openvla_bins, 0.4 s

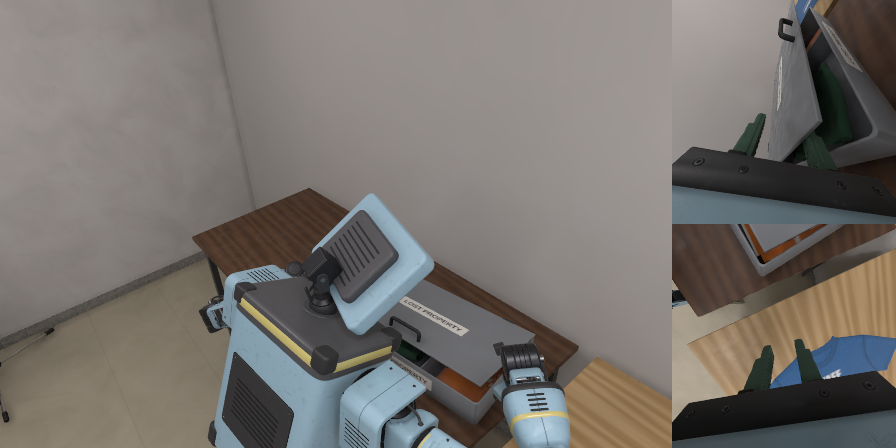R 436 436 1109, 24 72 65, 85 -48 21, 30. L 48 236 1657, 95 27 -18, -17 88 44, 50. Base. Camera 1267, -9 -84 -53

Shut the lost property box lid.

128 128 128 128 128 128 70 127 137 132 135 129 125 116 128 128 128
